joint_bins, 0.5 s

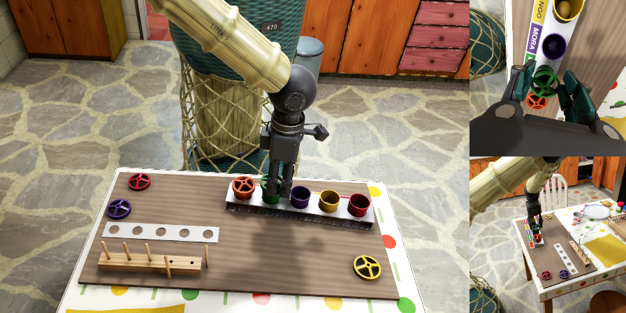R joints 129 33 36 124 -75 -50 10, 603 -147 806, 1 0 -100, 87 -50 1, 53. Torso joints 531. Camera 1096 -445 1401, -68 26 -68, 35 94 2

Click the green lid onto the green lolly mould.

126 125 127 129 126 131 132 112 128
